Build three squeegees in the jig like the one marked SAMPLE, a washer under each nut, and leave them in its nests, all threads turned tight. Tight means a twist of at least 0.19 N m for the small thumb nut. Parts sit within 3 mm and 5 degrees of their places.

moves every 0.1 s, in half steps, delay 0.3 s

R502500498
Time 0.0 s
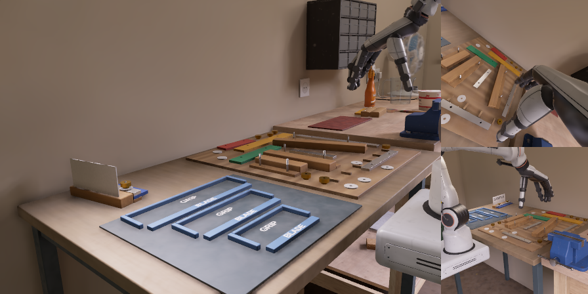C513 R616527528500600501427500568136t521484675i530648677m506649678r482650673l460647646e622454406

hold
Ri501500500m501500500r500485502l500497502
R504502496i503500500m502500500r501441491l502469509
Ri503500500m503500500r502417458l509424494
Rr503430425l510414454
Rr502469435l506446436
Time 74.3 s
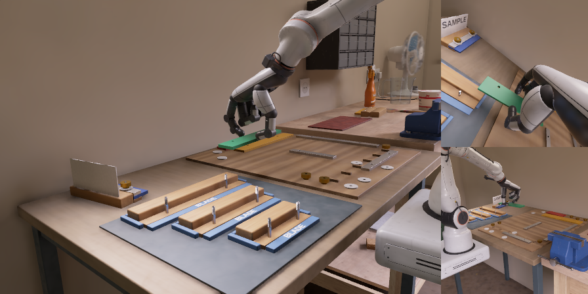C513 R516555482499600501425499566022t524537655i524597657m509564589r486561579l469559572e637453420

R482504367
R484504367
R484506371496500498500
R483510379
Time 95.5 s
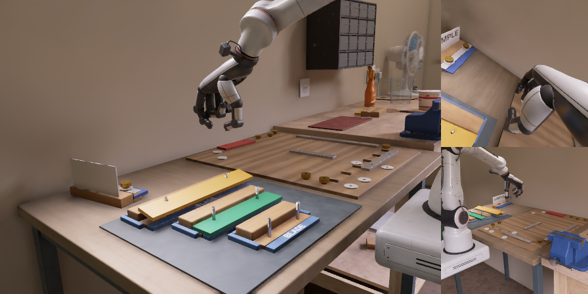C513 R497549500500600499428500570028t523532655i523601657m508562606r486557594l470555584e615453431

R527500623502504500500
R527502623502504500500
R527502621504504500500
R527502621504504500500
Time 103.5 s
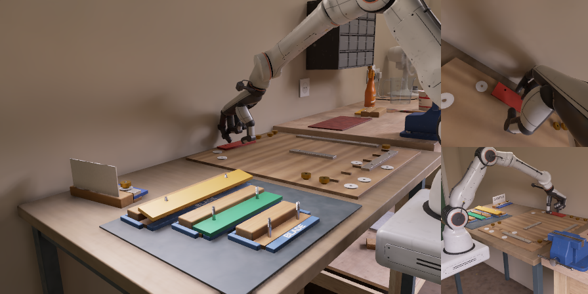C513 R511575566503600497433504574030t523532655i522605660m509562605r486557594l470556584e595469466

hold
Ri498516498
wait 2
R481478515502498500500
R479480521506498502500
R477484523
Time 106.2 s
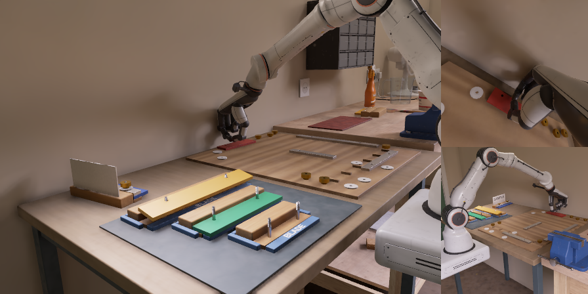C513 R507575569501600501432500574000t524555655i527574657m509562605r486557594l470556584e594470468

R502502498t500495500i499504500r500500499
Rt500485502i498517500m499500500l501500500
Rt500481498i498519499m499500501r500500501l501500501
R500500500t499481500i497526501
Ri496527501m500500501
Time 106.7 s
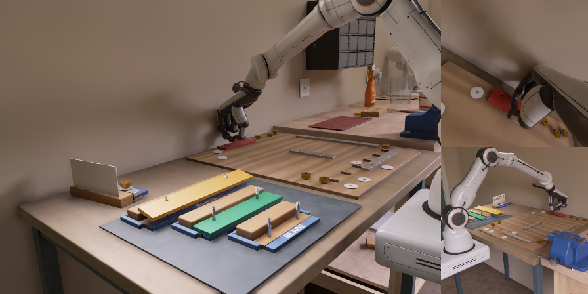C513 R508575569501600501432500574000t524551655i526576656m509562604r486557593l470556584e594470468

Rt499495500i496528501
Rt500499500i496527501
Ri496527501
R487478515i496527501
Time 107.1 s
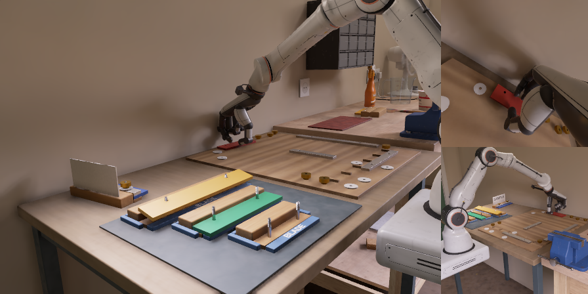C513 R509577567500600502432498574022t523532655i525590654m509562606r486557594l470556584e595469466

R489470514i496528501
R491464514496500498500i496529501
R493462512i496528501
R493460512
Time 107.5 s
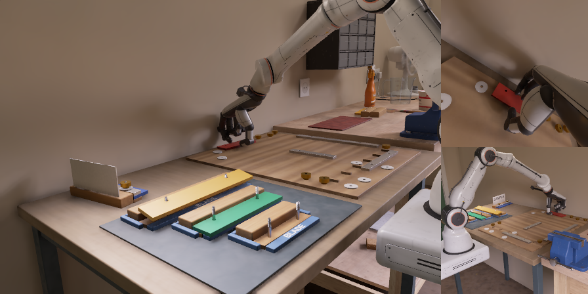C513 R510577566500600502432499574025t523532655i524596654m509562606r486557594l470556584e595469466

R493464512498500500500
R491470512i498517499
hold
Ri499513499
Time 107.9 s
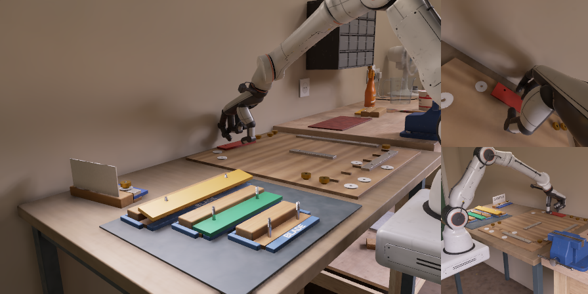C513 R511574566499600501432499574031t523532655i522607657m509562606r486557594l470556584e597467465

Ri499511499
Ri499510499
Ri499509499
Ri499509499
Ri499509499
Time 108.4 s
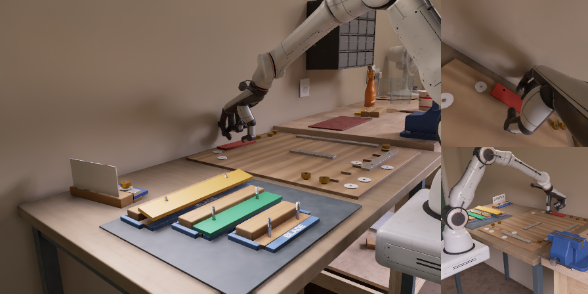C513 R511574566499600501432499574031t523532655i522606657m509562606r486557594l470556584e597467465

Ri499508499
hold
R487486513498500498500i499508500
R483490517
R481498519i499510500
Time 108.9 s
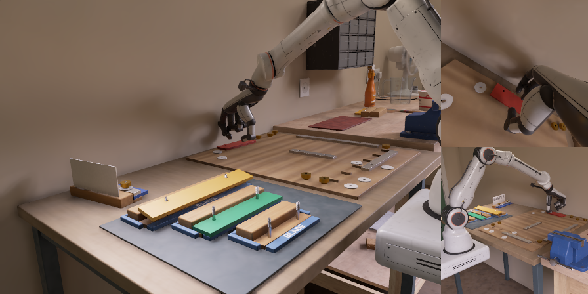C513 R511574566500600500432499574029t523532655i523603656m509562606r486557594l470556584e597467465

R481506519496502496500
R483510517i498514500
R487514515t501505499i499507501
R489516516t501507500i500498502
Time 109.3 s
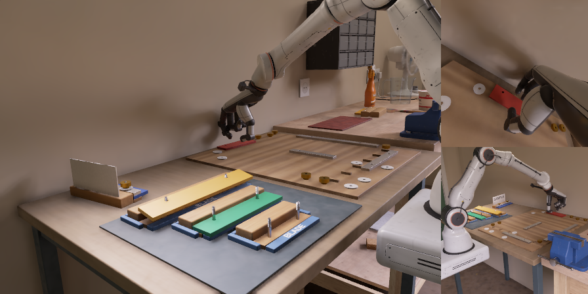C513 R510573567497600503433496574025t523532655i524595656m509562606r486557594l470556584e596468465

R491516514493496488500t501507500i500497501
Ri500497501
Rt500503500i500497501
R496514504t500503500i500497501
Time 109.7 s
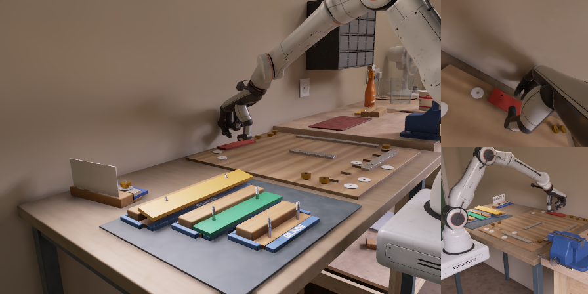C513 R508573568496600504434494575015t524537655i525586656m509562605r486557594l470556584e596468465

Rt500505500i500496501
Rt500506500i500496501
Rt500506500i501496501
Rt500506500
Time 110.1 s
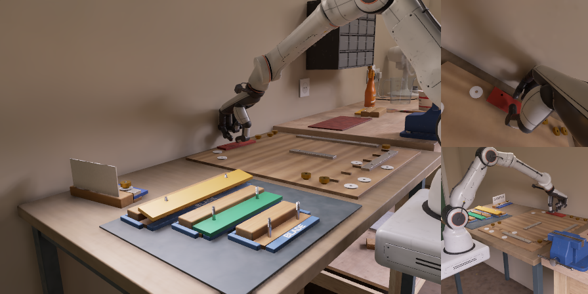C513 R508575569499600502433498575006t524543655i526578656m509561605r486557594l470556584e595469467

Rt500506500m499500500
Rt500505500
Rt500505500m500501500
Rt500505500m501500500
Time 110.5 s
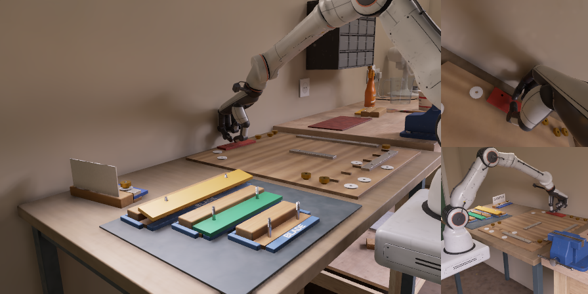C513 R508575569501600500433501574000t524550655i527574657m509562605r486557594l470556584e594470468

Rt500505500
Rt500501499i500498499
Rt500503498i500496498m500500496r500501497l500500497
Rt500502498i500497498m500500497r500500497
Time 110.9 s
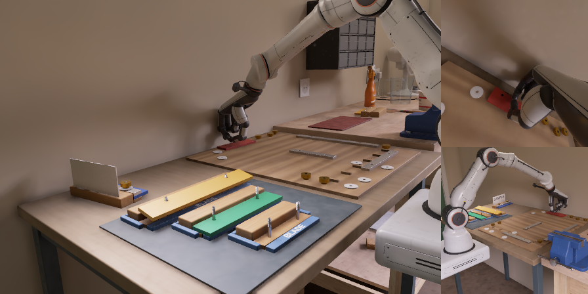C513 R508575569501600499433501574000t524556655i527575657m509562605r486557594l470556584e594470468

Rt500497500i499504500
R502502498t500486502i498517500m500500501r500500501l500500501
Rt499478500i497523500m500500503r500500503l500500503
Rt499480500i497525500
Ri496525501
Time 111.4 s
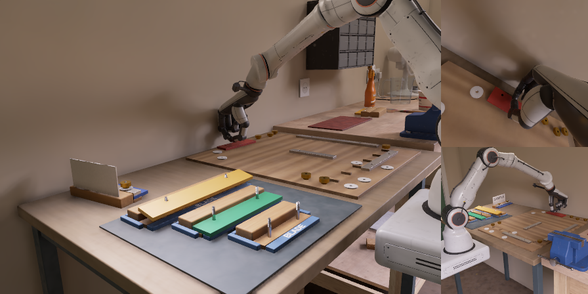C513 R508575569501600499433501574000t524554655i526576657m509562602r486557591l470556582e594470468

Ri497525501
Ri497525501
Ri497525500
R489480514i496526501
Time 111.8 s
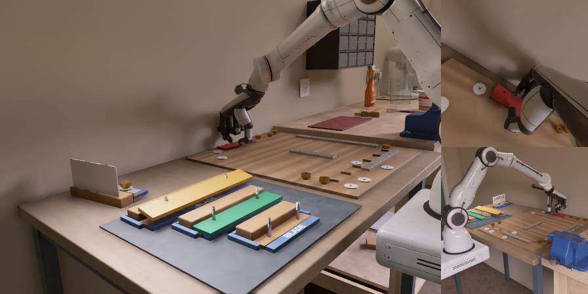C513 R509577567500600501433500574022t523532655i525589655m509562605r486557594l470556585e595469467

R491472514i496527501
R491466514498500498500i496527502
R491462512500500500500i496527501
R491460512i497524500
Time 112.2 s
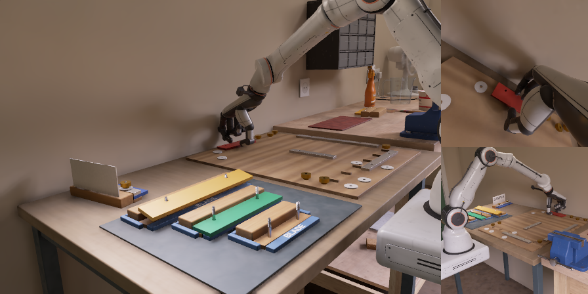C513 R510578566500600500433500574025t523532655i524594653m509562605r486557594l470556585e595469466

R494462510
R491470512498498500500
Ri498516499
R487480511i498514499
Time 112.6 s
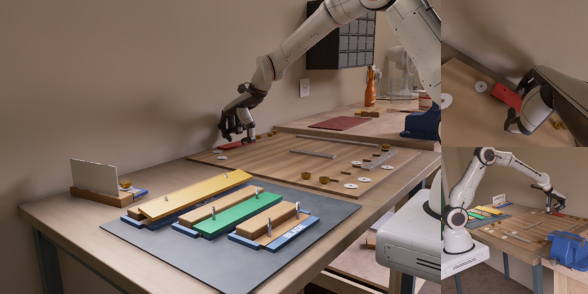C513 R511575566500600501433499574031t523532655i523605657m509562605r486557594l470556585e597467465

Ri498512499
Ri499511499
Ri499510499
Ri499509500
Ri499509500
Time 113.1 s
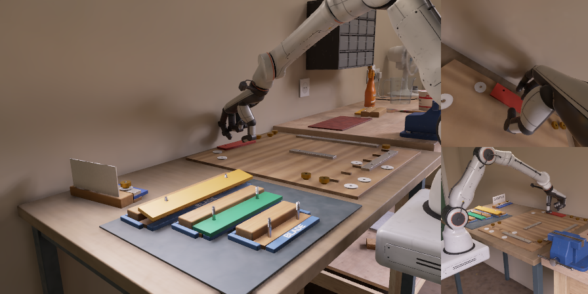C513 R511574566499600500433499574031t523532655i523606657m509562605r486557594l470556585e597467465

Ri499509500
Ri499508499
R487486511
R483490515500498496500i499508500
R479498517
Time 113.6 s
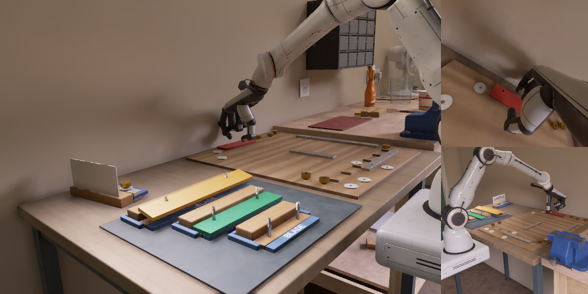C513 R511573566499600500433499574030t523532655i523604657m509562605r486557594l470556585e597467465

R479506517496498494500
R481510515
R483514513t500501500i499507501
R487518511t501504500i500498501
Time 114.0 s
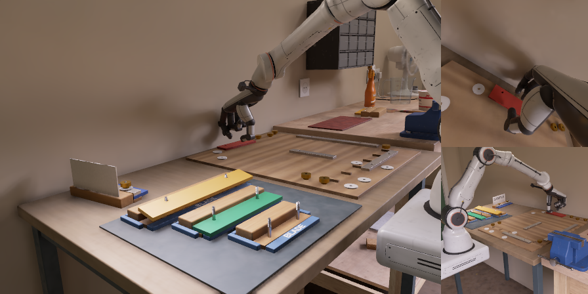C513 R510573567497600503433496574026t523532655i524596656m509562605r486557594l470556585e597468465

Ri501496501
Rt501507500i500496501
Rt500506499i500496501
R494510502t500506500i500496501
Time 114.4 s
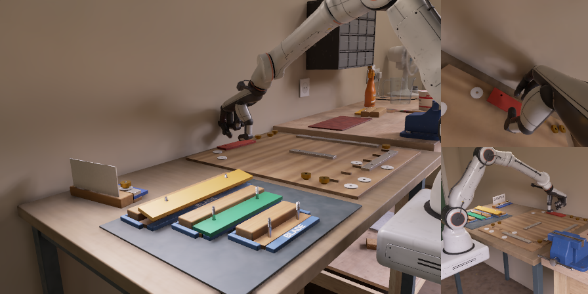C513 R508572569496600504434494575017t524535655i525584656m509562605r486557594l470556585e596468465

Rt500505500i500496501
Rt500505500i500496501
Rt500506499
Rt500506500
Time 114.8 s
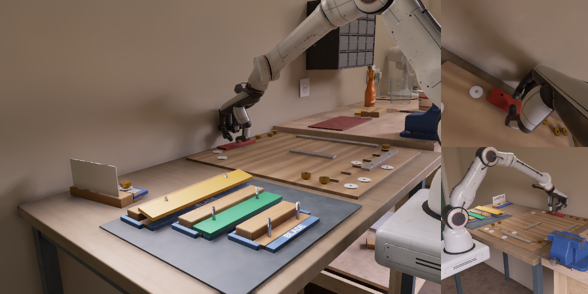C513 R508575569499600502433498574006t524542655i526577657m509562605r486557594l470556585e595470467

Rt500506500
Rt500506500
Rt500506500
Rt500505500
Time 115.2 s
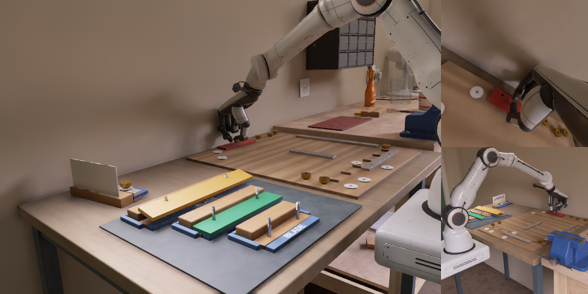C513 R508575569501600500432501574000t524549655i526575657m509562605r486557594l470556585e594470468

Rt500505500
Rt500505500
Rt501501499i501497499
Rt501503498i501495498m500500496r500500496l501501496
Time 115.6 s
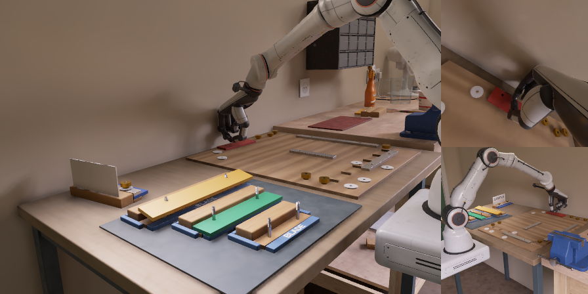C513 R508575569502600500432501574000t524555655i526575657m509562605r486557594l470556585e594470468

R506500496t501502498i501496498m500499495
R512502497502500502500t500502499r500500496
R514504499m500500496r500501496l500500497
R514504499
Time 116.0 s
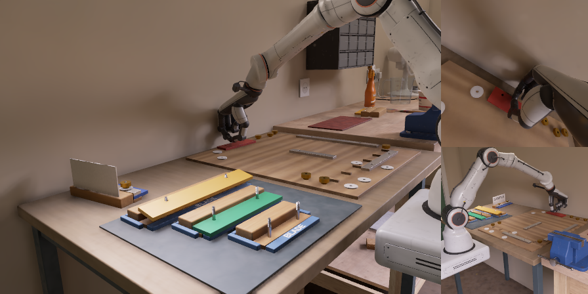C513 R508575569502600500432501574000t525556655i527573657m509561602r486557591l470556581e594470468

R512504499i500499499m500501497r499501497l500500498
R510506496
R506508496
R502506498
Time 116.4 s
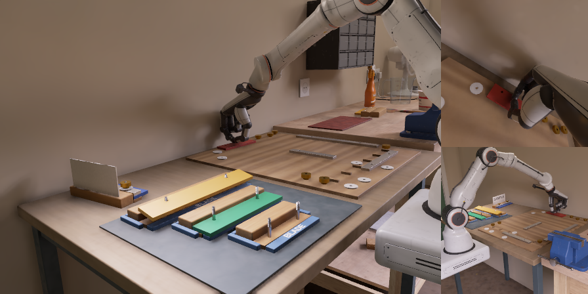C513 R510576569501600500432500574000t524556655i527574657m510562598r486558587l470557579e595469467

Rt500501499
R504502496
R504500496
hold
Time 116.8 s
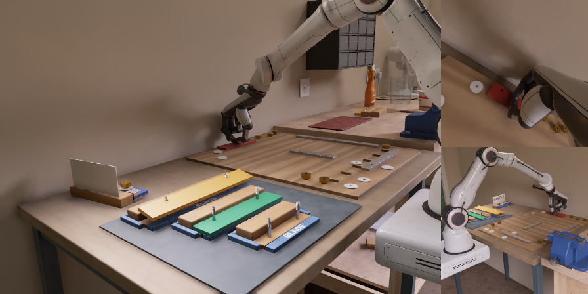C513 R511577569501600501432500574000t524556654i527573656m510562597r486558586l469557578e595469468

R502502498
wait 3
R502504498
hold
R504504496
R506504494
R508506490
R511506488t500501499
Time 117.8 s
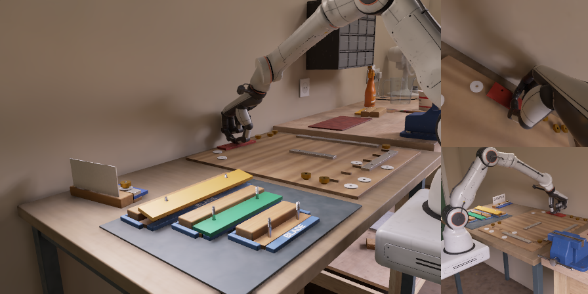C513 R511577569501600500432500574000t524556654i527573656m510562597r486558586l469557578e595469467

R513506487i500499500
R515506485i501500500
R517506483i501500500
R517506483i500499500
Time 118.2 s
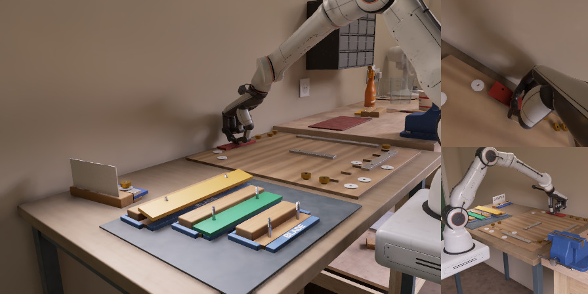C513 R512577568501600501432500574000t524556654i527573656m510562597r486558586l469557578e596468466

R517506485500500500500i499499500
R517506485
R515506487
R513506489
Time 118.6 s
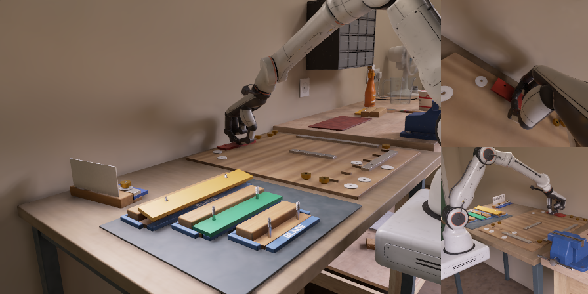C513 R514577565501600501432500574000t524556654i527574655m509562597r486558586l469557578e598466464

hold
R506506494
hold
hold
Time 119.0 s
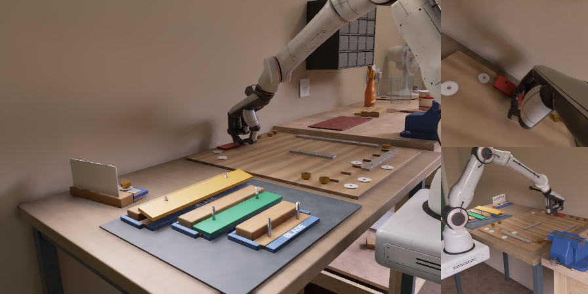C513 R516577563500600501433499574000t524556654i527574656m510562597r486558586l469557578e599465462

R504504496
R504500496500502500500
R502496500500508502500
R500492504502516504500
R498490508504524504500
R498490510504530504500
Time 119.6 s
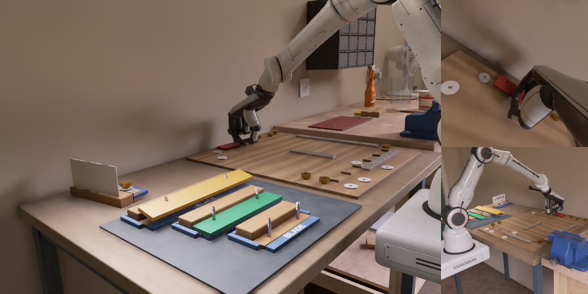C513 R517577563500600501434499575000t524556654i527574656m510562597r486558586l469557578e600465462

R496492510504532504500
R495494512506534506500t500502500
R493496512506534506500
R493498512506536506500
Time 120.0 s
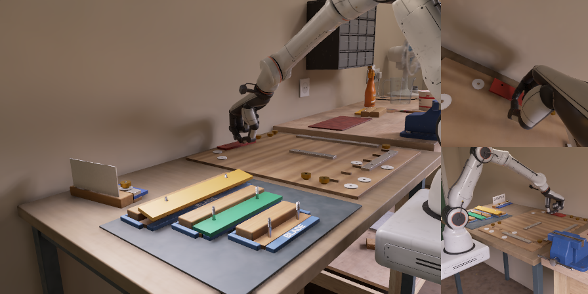C513 R516575565497600503449496586000t524556654i527574656m510562597r486558586l469557578e598464460

R491498514506542508500
R489496516506548510500
R487496519505554512500
R485500519503558512500
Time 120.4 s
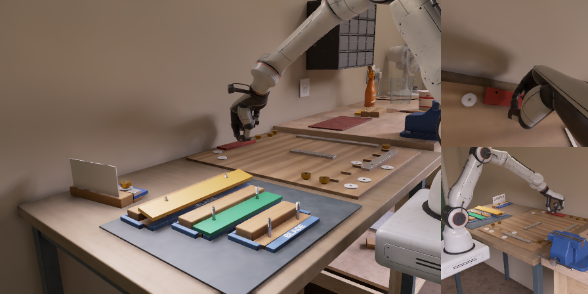C513 R514574568492599507474491596000t524556654i527574656m510562597r486558586l469557578e595465460

R483504519503554512500
R483506517503544512500
R485508515502532508500
R489508514502518504500
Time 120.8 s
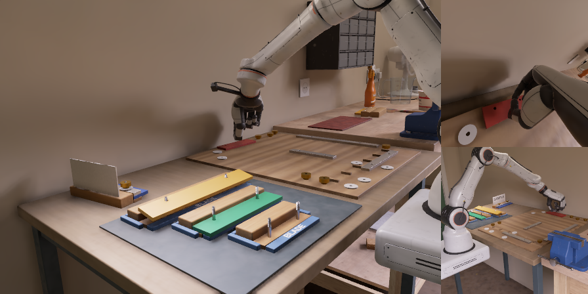C513 R510573573486598513516489598000t524556654i527574656m510562597r486558586l469557578e588470462

R494508508502508502500t501502499
R498504504
R500502502
R500500500500500500500
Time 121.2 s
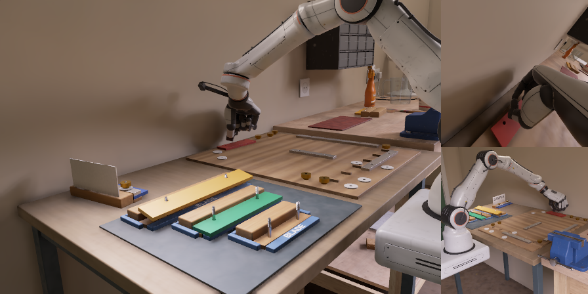C513 R506575577484597517536490593000t524556654i527574656m510562597r486558586l469557578e583475465

hold
hold
hold
R504502498
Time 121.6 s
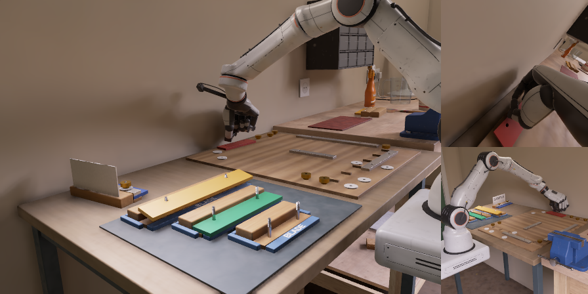C513 R506575578484597517536490593000t524556654i527574656m510562597r486558586l469557578e582476465

R504506500
R504508500
R502510500
R504510498
R506508496502500500500
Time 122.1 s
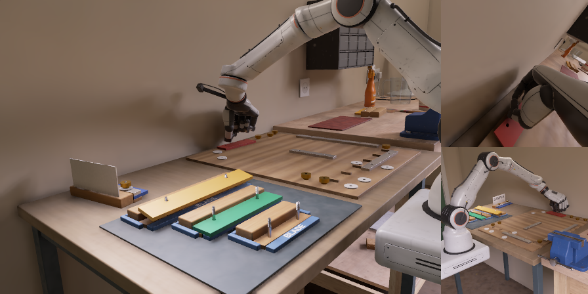C513 R506576578484597517536490593000t524556654i527574656m510562597r486558586l469557578e582476466

R508504492
R510504490
R510504490
R513506489t500502499i501498499
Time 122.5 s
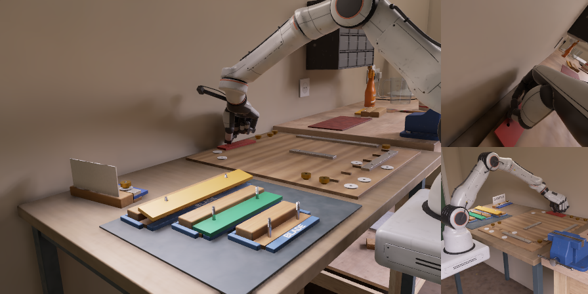C513 R506577577484597518536489593000t525557654i527574656m510562597r486558586l469557578e582476466

R513506489t500508496i502492495
R513506489t501513493i503486491m500501498r500501498l501501498
R513506489m500500496r500501496l501501497
R513504489t500507496i502492495m500500496l501501497
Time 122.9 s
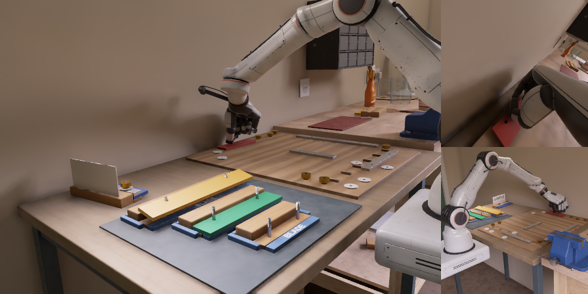C513 R507577576484597518536489592000t526558653i527574656m510562597r486558586l469557578e583474465

R511504488t499502499i501497498m500500496r500501496l500501497
R511504488t499497501i500501501m500500496r500501496l500501497
R511504488t499496501i499502501m500501497r500501497
R513504489m500501501r500501501l501500501
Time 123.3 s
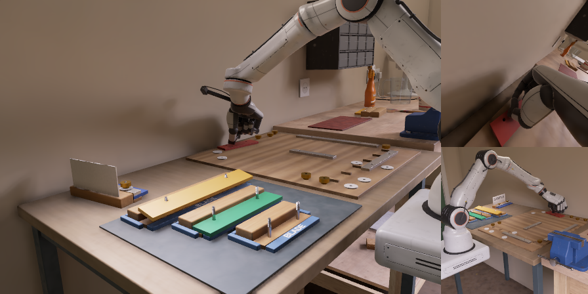C513 R509578574484597518536489592000t525558652i528574655m510562592r486559582l469558574e584473463

R513504489t499499500i500500499m499500504r500500504l501499503
R511504488t500506498i502493496m499499505r500500504l501499504
R508504492t501512494i503487492m500500502r500500501l500499501
R508504494t501512494i502487492m500501498r499501498l500501499
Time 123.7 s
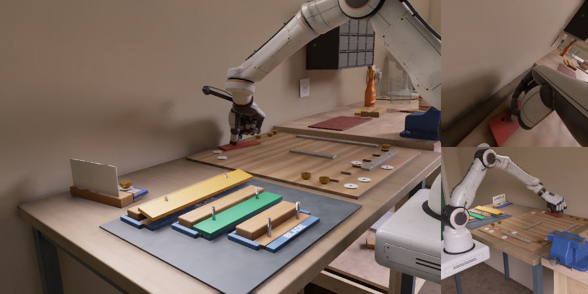C513 R511578572484597518536489593000t525556652i527576656m509563592r486560582l469558574e585472462

Rt500508496i499492495m500500496r499501496l500501497
Rt499503498i495498498m500501496l500501497
Rt498498501i495502501m500501496r500501497l500501497
Rt498495502i498504502m500501497r500501497l500501497
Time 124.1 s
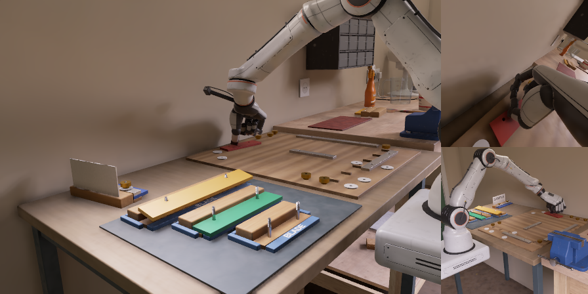C513 R511578571484597518536489593000t526558651i533572654m509563592r486560582l469559574e586471462

R504502498m500500501r500501501l501500501
R504500496500502500500t499497501i500501500m500499505r500499504l501498504
R502496496t500505498i501492496m500499506r500499505l501498505
R502490496500496500500t501512494i502486491m500499503r500499502l501499502
